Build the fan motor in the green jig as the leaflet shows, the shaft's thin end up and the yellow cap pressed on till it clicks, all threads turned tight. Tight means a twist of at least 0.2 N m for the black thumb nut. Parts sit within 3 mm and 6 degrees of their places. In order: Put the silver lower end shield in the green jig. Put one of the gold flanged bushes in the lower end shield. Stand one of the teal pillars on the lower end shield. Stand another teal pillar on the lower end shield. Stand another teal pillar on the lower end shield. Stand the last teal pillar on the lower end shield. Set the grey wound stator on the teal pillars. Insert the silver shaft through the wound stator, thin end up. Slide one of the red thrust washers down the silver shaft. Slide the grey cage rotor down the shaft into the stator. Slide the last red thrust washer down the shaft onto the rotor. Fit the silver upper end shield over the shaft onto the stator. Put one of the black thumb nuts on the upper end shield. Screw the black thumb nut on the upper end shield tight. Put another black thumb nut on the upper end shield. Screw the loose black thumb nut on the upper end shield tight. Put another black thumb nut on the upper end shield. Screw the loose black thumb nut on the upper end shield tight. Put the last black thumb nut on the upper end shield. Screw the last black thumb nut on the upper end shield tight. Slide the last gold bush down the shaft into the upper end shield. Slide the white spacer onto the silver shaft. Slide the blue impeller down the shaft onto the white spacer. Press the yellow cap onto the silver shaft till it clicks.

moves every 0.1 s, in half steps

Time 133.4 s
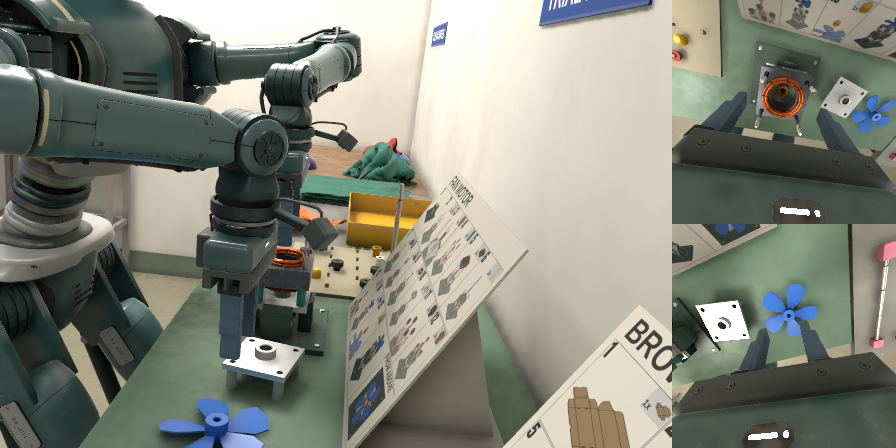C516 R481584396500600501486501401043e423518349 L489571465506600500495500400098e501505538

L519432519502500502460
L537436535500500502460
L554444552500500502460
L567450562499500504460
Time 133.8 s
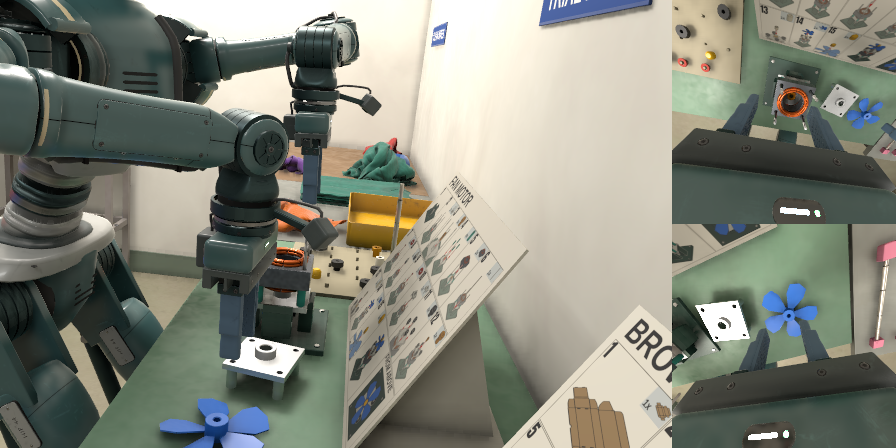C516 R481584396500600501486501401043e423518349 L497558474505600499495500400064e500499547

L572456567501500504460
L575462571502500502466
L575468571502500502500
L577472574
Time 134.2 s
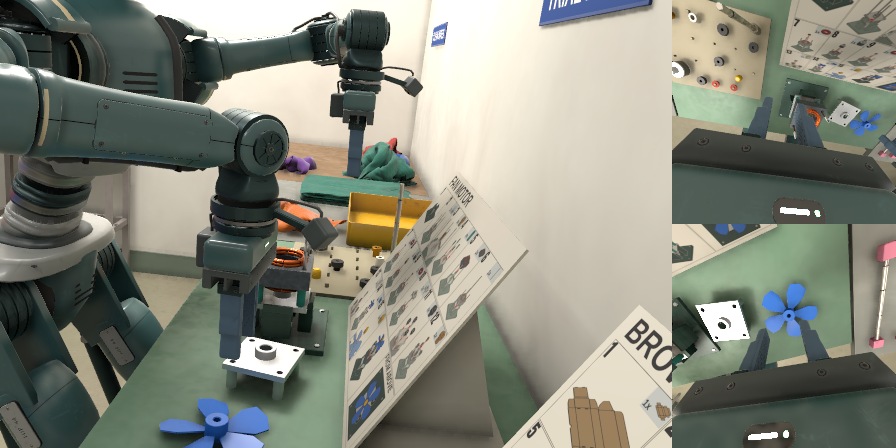C516 R481584396500600501486501401043e423518349 L513550489502600499495500400028e496499561

L577476574500500502500
L577482574500500502500e486500536
L572490567502500502500
L563494559502500502500
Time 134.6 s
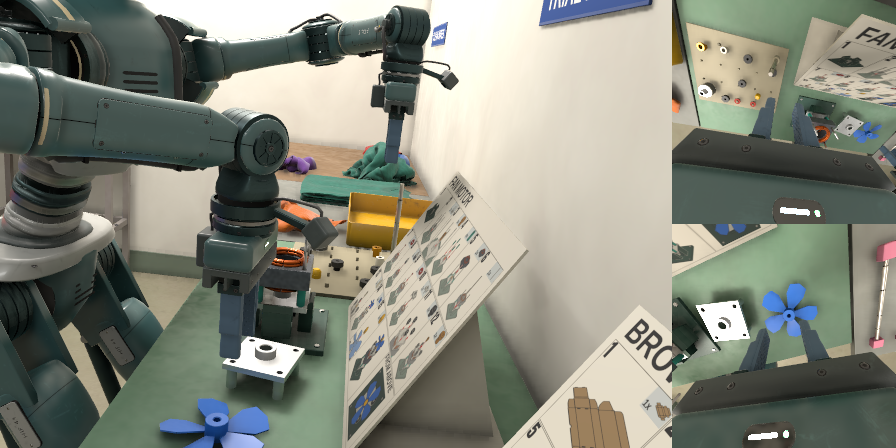C516 R481584396500600501486501401043e423518349 L529546503500600499495499400025e493499569

L545504544
L530514527
L514520512
L504522503
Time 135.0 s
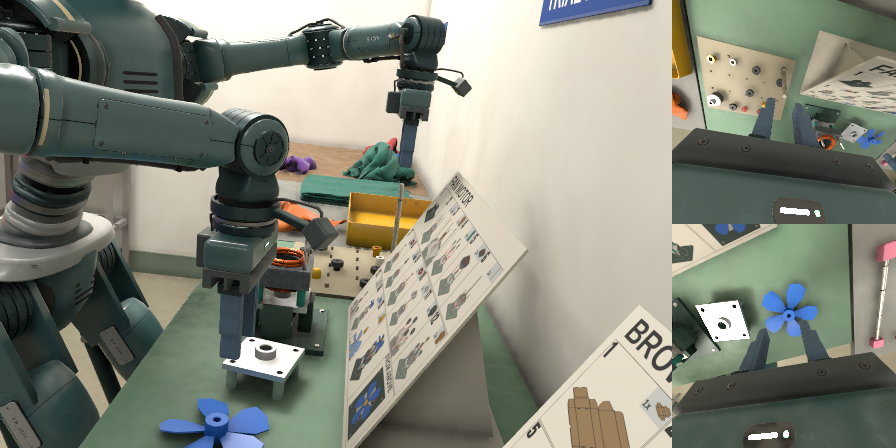C516 R481584396500600501486501401043e423518349 L535549509499600499495499400025e493501571

L500516500500500500500
hold
hold
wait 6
L500502500
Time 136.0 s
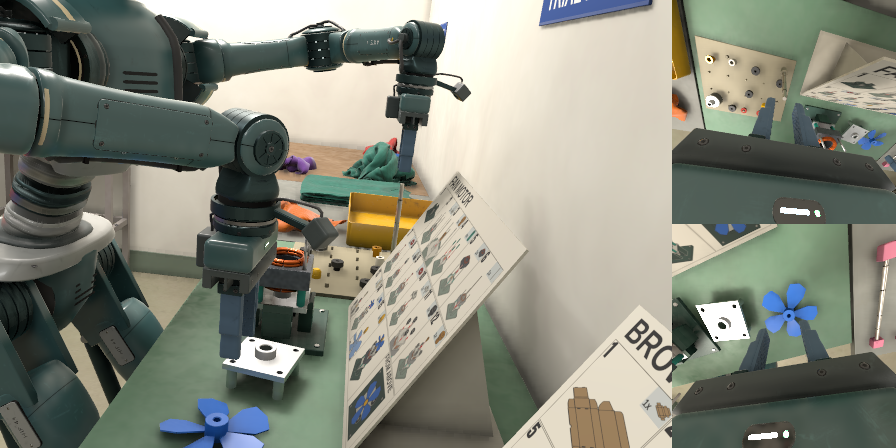C516 R481584396500600501486501401043e423518349 L535551509499600499495499400025e493502571

hold
hold
hold
L500520498
L501540496
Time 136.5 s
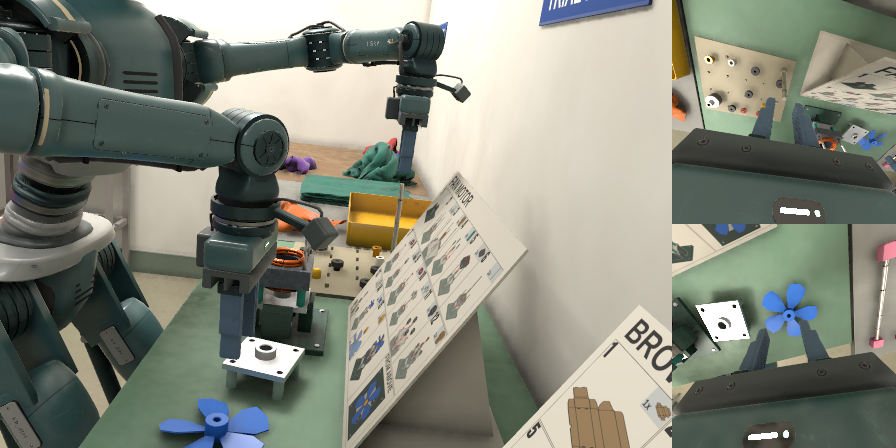C516 R481584396500600501486501401043e423518349 L535552508499600499495499400025e493503571

L500556498
L500562500
L500566502
L500562500
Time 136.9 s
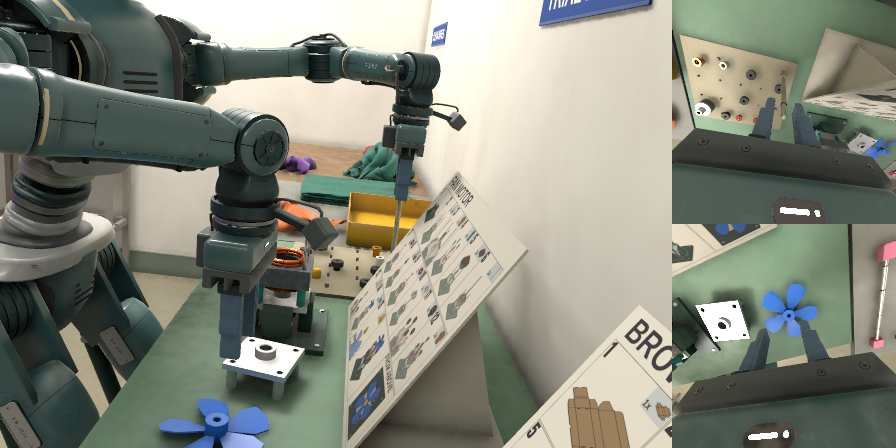C516 R481584396500600501486501401043e423518349 L535565508499600499495499400025e494509572

L500548500
L500530500
L500514500
hold
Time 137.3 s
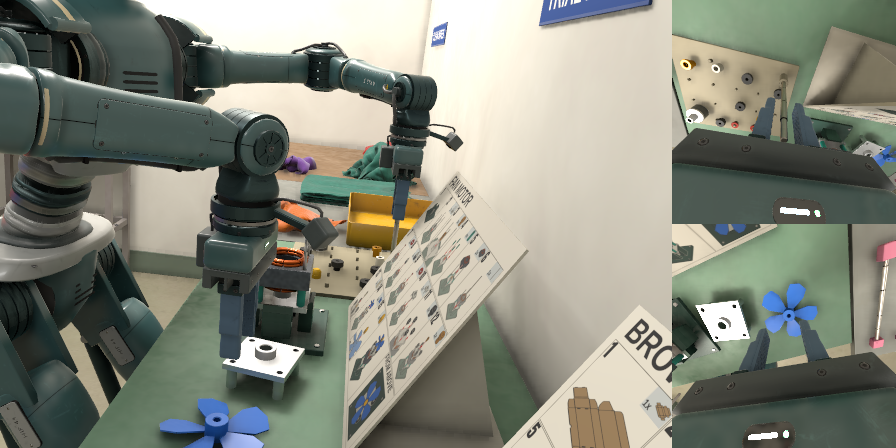C516 R481584396500600501486501401043e423518349 L535572508499600499495499400025e495512572

hold
L500500500500500500474
hold
hold
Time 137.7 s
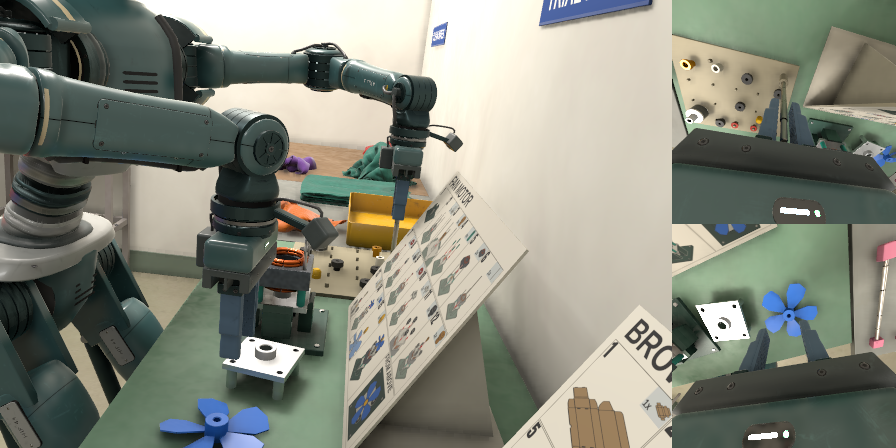C516 R481584396500600501486501401043e423518349 L535573508499600499495499400011e495512572

hold
hold
hold
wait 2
L500478500e498486502
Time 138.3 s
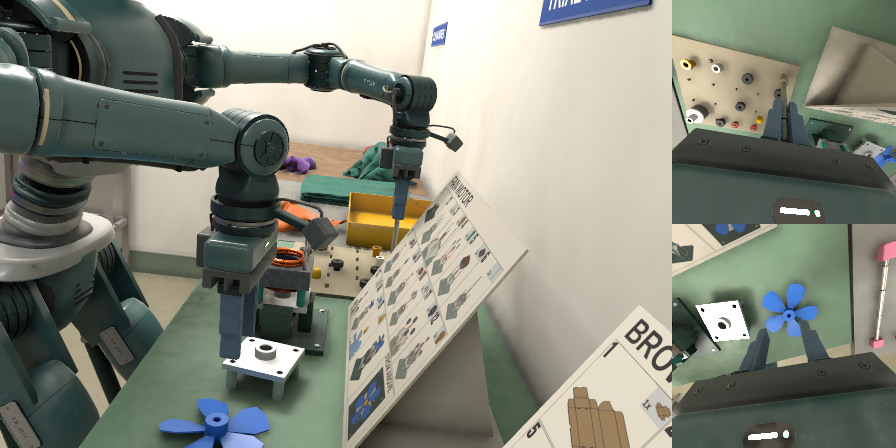C516 R481584396500600501486501401043e423518349 L535572508499600500495499400008e495512572

L500456500e498472498
L500440500
L498438500
L493444503
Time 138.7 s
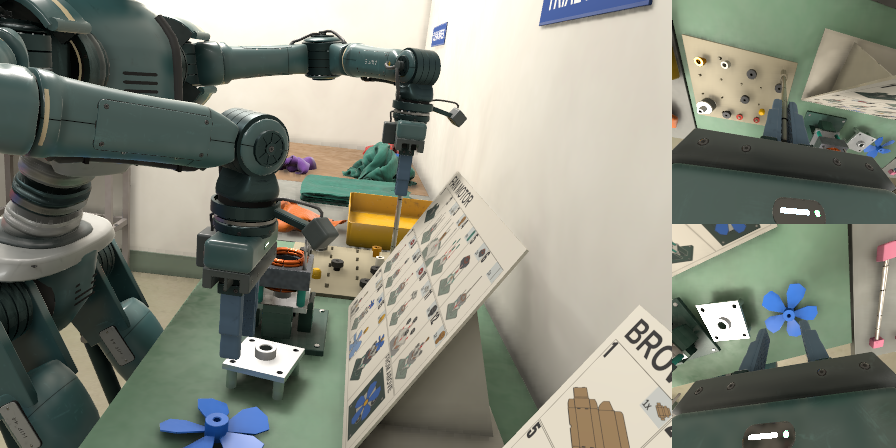C516 R481584396500600501486501401043e423518349 L535560508499600499495499400008e494507572

L485452504
L462450496
L442444484
L426444467
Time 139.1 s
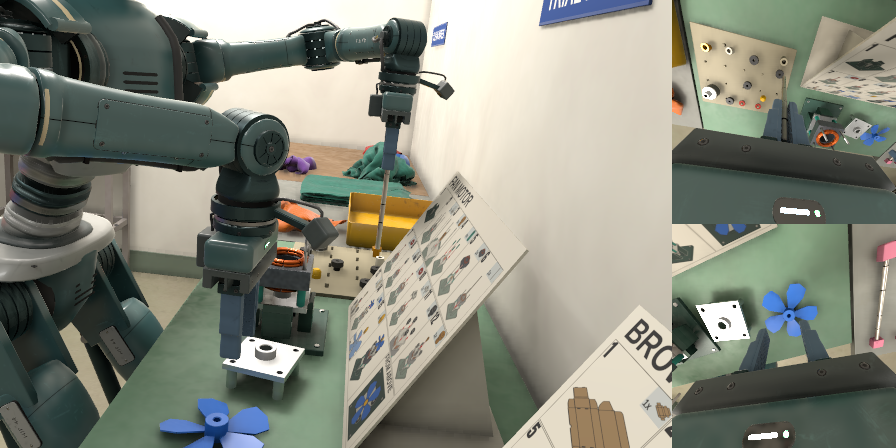C516 R481584396500600501486501401043e423518349 L525549506500600499495499400008e492502574

L421448452
L419456440
L418462434e507464461
L420468430e508462451
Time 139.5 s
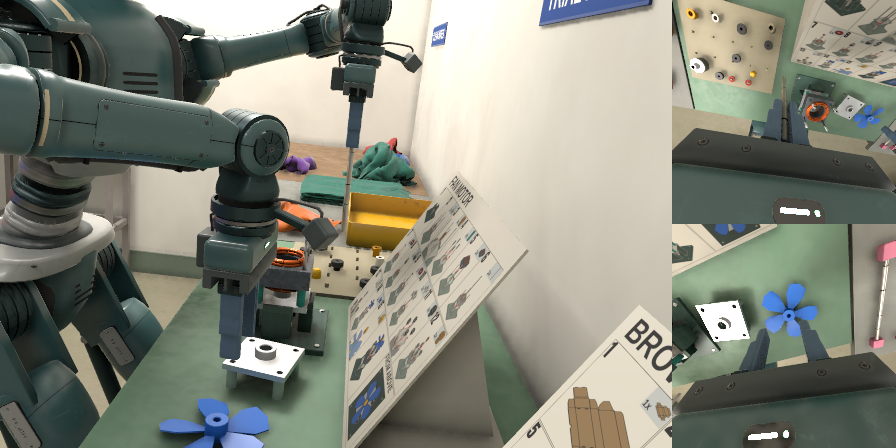C516 R481584396500600501486501401043e423518349 L508540494500600500495500400008e493495568

L423470426
L426476423
L428480419
L440486419
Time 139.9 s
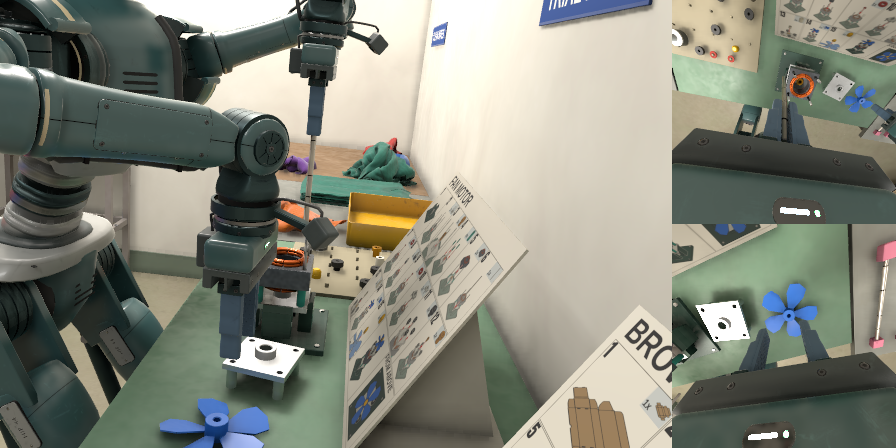C516 R481584396500600501486501401043e423518349 L494536479500600500495500400008e495488554

L454494423e502478425
L476504439
L495512457
L502520478
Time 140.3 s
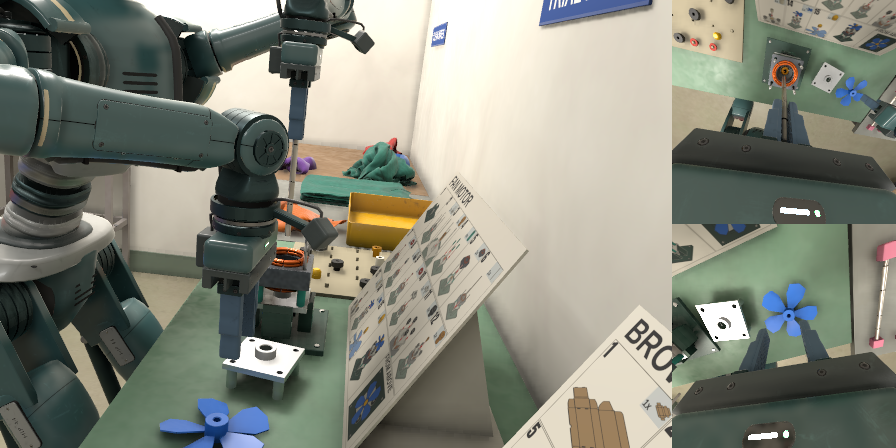C516 R481584396500600501486501401043e423518349 L488537465499600500495500400008e495486541

L501522494
L500514500
hold
L500500500
hold
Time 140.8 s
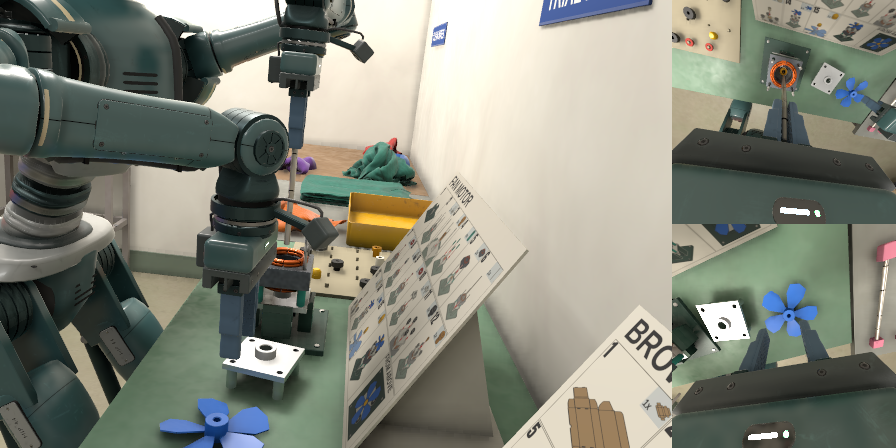C516 R481584396500600501486501401043e423518349 L488539465499600500495500400008e496487540

hold
hold
L500500500
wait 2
L500518500
L500536500
L500544500
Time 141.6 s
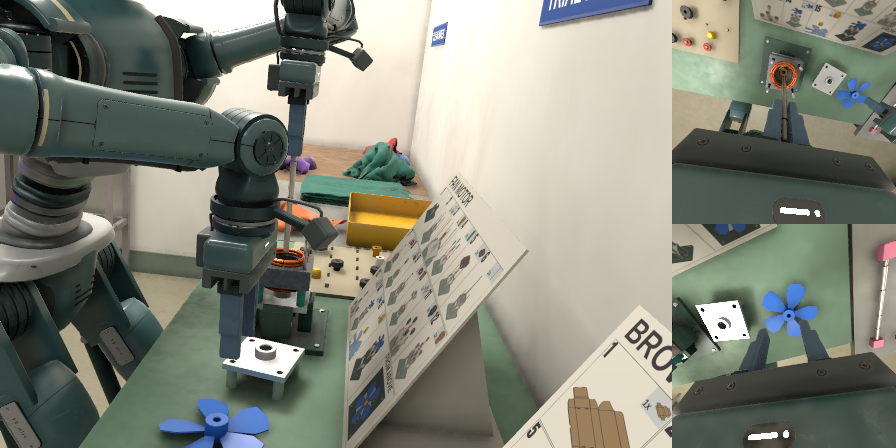C516 R481584396500600501486501401043e423518349 L488542465499600500495500400008e497489540

L500544500
L500544500
L500542500
L500534500
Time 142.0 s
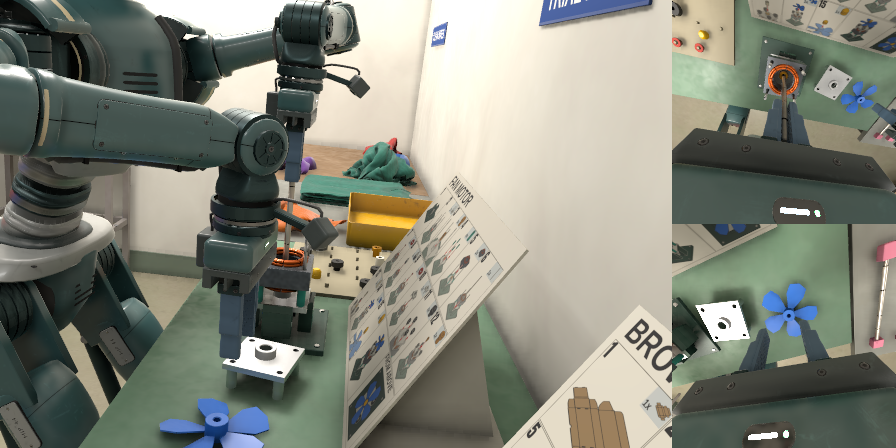C516 R481584396500600501486501401043e423518349 L488553465499600500495500400008e499494540

L500524500
L500512500
hold
hold
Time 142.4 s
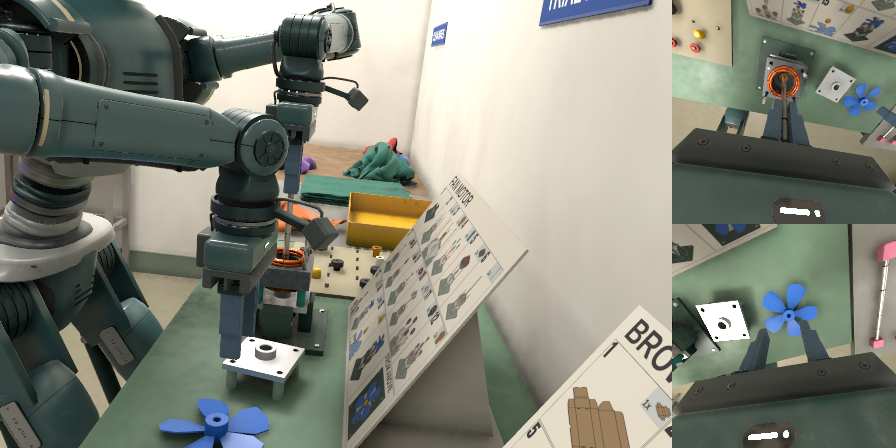C516 R481584396500600501486501401043e423518349 L488556465499600500495500400008e499496540

L500514500e500500498
L500530500e502508498
L500542500e505516497
L500544500
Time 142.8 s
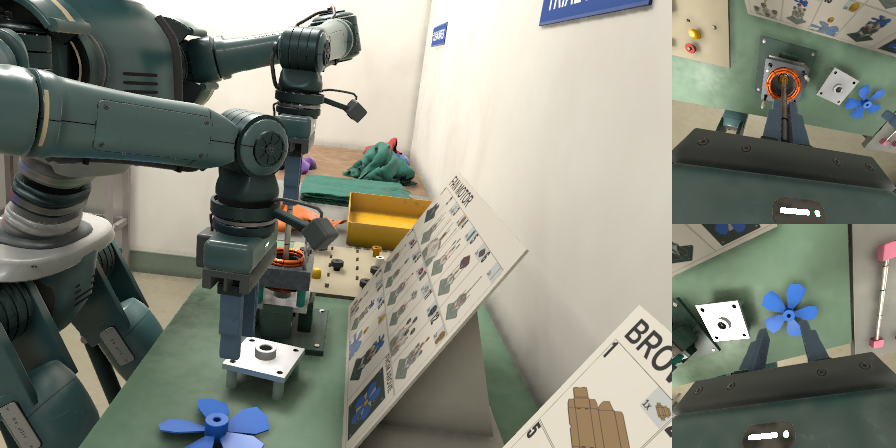C516 R481584396500600501486501401043e423518349 L488561465499600500495500400008e500497539

L500544500
L500544500
L500536500
L500526500
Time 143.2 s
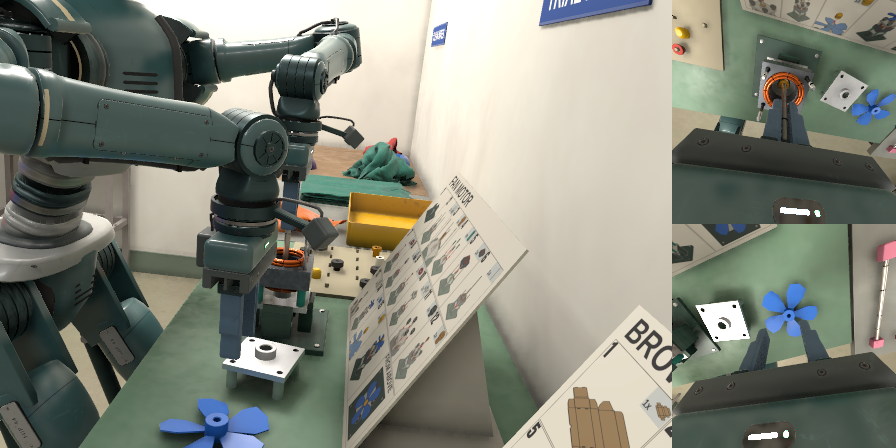C516 R481584396500600501486501401043e423518349 L488570465499600500495500400008e501502539

L500514500
hold
L500500500
hold
L500500500500500500510
